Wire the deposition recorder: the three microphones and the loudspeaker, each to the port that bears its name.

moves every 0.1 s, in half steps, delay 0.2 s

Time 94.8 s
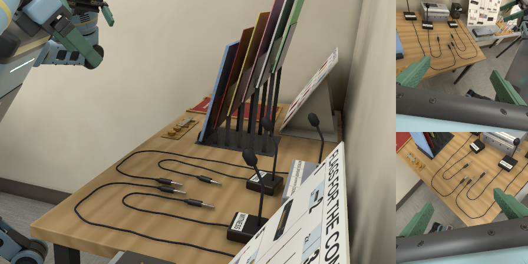C519 R451529430553574542557506418110e426538348 L430521535546549426421486441110e402557620

hold
R502500500
R508498504502502502500
R521496509506504506500
R535496516509508510500
R551498521513512511500
R566502528515514513500
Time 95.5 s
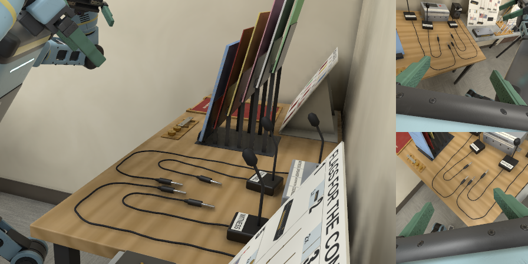C519 R453529431553574543555508417110e427539349 L430521535546549426421486441110e402557620

R578508534515518517500
R591518541513524521500
R601530548511528523500
R607546556509530523500
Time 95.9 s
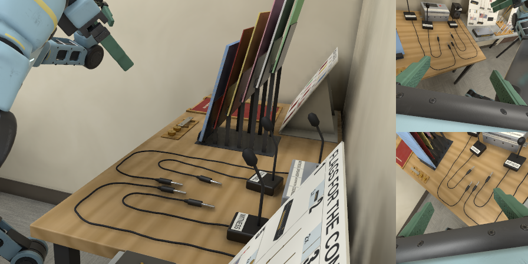C519 R470529437549575544542525413110e439541359 L430521535546549426421486441110e402557620

R610564562505534522500e554514569
R610580564499538520500e553510577
R606592564493540516500e549514579
R600606564489542513500e545518588
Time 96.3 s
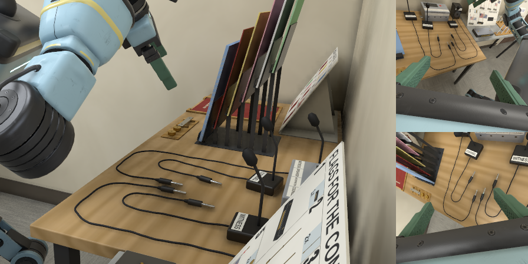C519 R493541449544582537514535407110e452544374 L430521535546549426421486441110e402557620

R590614561482542507500e539518592
R579614556478540501500e534518596
R569610548476536495500e525518593
R558600541473532488500e519516591
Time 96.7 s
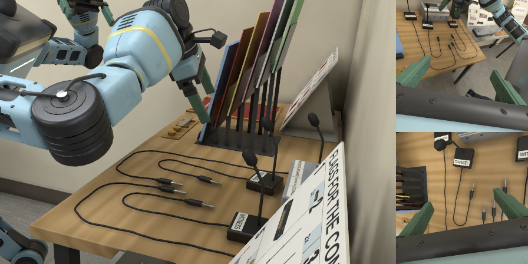C519 R514565462544589514482524405110e461548395 L430521535546549426421486441110e402557620

R550586531473530482500e513514585
R544572526473526478500e507512580
R537556522475522475500e502510576
R531540520479516475500
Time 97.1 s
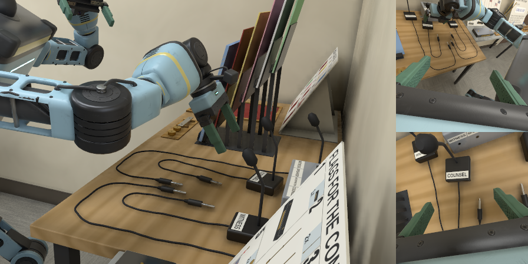C519 R527585470552584485461508408110e464551414 L430521535546549426421486441110e402557620

R525528517481512475500
R521518513483510477500
R517510511487506481500
R511504509491504486500
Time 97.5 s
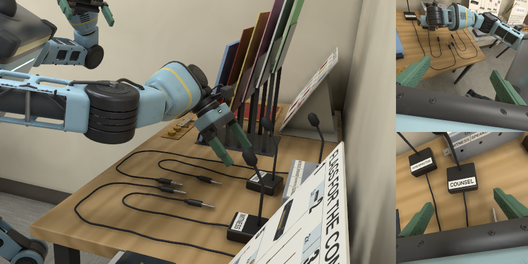C519 R533594474562570465451501413110e463553427 L430521535546549426421486441110e402557620

R506502506496502492500
R502500502498500496500
hold
R500500500
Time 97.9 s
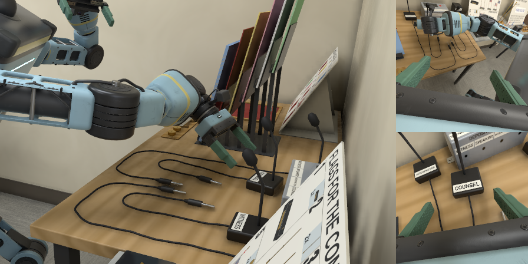C519 R535595475567562459448500415110e463554431 L430521535546549426421486441110e402557620

hold
R500500500500500500486
R504506494e502490498
R509514485e504484494
R515518479e504492492
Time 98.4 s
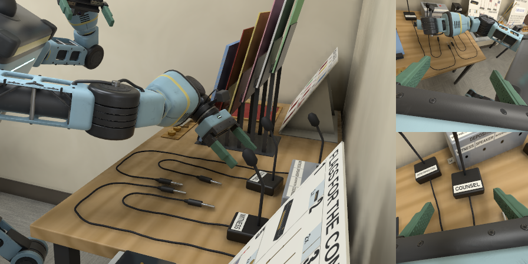C519 R536595476567562459448500414103e463554431 L430521535546549426421486441110e402557620

R515518479500502500500
R515518479
R515520481
R517522483
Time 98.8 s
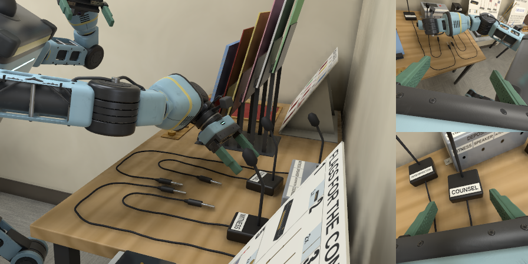C519 R539598471567561459447500415096e463553429 L430521535546549426421486441110e402557620

R519524485
R519524487
R521522489e498496508
R516514493e498490504
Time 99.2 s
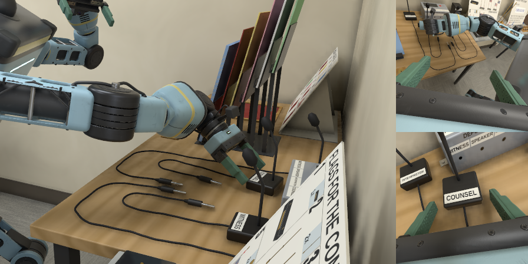C519 R542603468567561458447500415096e463555429 L430521535546549426421486441110e402557620

Re500494502
R498502500
hold
R500500500500500500460
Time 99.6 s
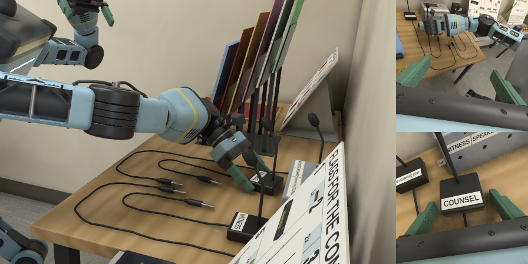C519 R545606466567561458447500415096e463554430 L430521535546549426421486441110e402557620

R500500500500500500460
R500500500500500500460
R500500500500500500490
R500500500500500500490
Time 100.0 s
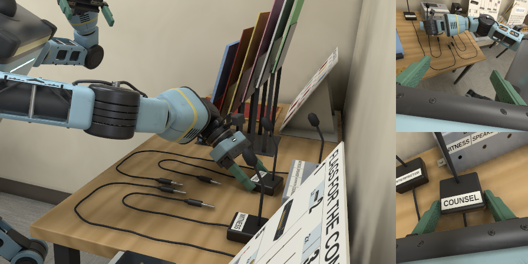C519 R545606466567561458447500415075e463554430 L430521535546549426421486441110e402557620

R500500500500500500490
hold
R500500504
R503500510
R505500520
R506498526
R504498528
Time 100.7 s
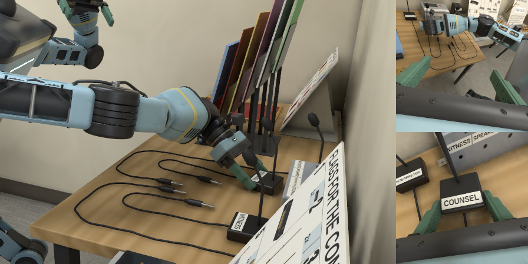C519 R545606467567561458447500415075e462554431 L430521535546549426421486441110e402557620

R504498526
R503498522
R503498516
R503498512
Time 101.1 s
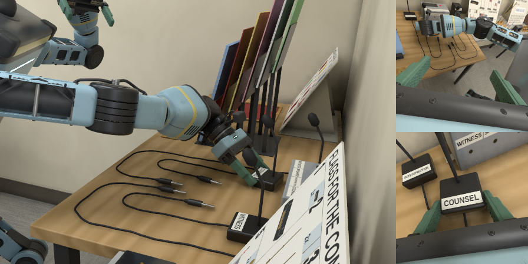C519 R546606472567561458447500415075e461555438 L430521535546549426421486441110e402557620

hold
hold
hold
R500498500500500500514
